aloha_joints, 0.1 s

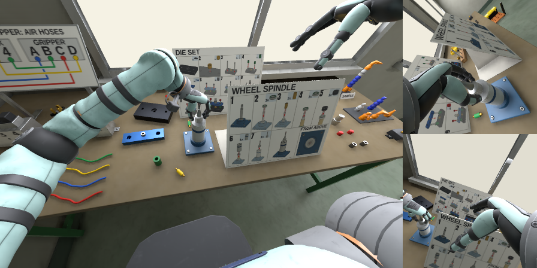R joints 126 119 -76 125 -95 88 -142, 378 -313 385, 12 46 -88, 97 -26 0, 81, tips 13 -10 103, 18 89 104, 3 90 105. L joints 83 21 -48 87 103 -90 22, 471 -114 160, 0 1 -100, -16 99 1, 31, tips 12 -17 105, 20 -61 106, 6 -60 105. Torso joints 224. Base. Head -15 44. Camera 148 -24 491, 59 -19 -79, -26 -96 4
[1.451, 0.362, -0.844, 1.527, 1.798, -1.566, 0.379, 0.38, 0.012, -0.017, 0.105, 0.020, -0.061, 0.106, 0.006, -0.060, 0.105, 2.206, 2.074, -1.332, 2.181, -1.663, 1.544, -2.487, 1.00, 0.013, -0.010, 0.103, 0.018, 0.089, 0.104, 0.003, 0.090, 0.105, 0.224, 0.000, 0.000, 0.000, -0.268, 0.764]

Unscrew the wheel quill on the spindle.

[1.486, 0.272, -0.786, 1.270, 2.135, -1.744, -0.160, 0.38, 0.012, -0.017, 0.105, 0.020, -0.061, 0.106, 0.005, -0.061, 0.105, 2.207, 2.075, -1.333, 2.182, -1.662, 1.544, -2.487, 1.00, 0.013, -0.010, 0.103, 0.018, 0.089, 0.104, 0.003, 0.090, 0.105, 0.225, 0.000, 0.000, 0.000, -0.267, 0.763]
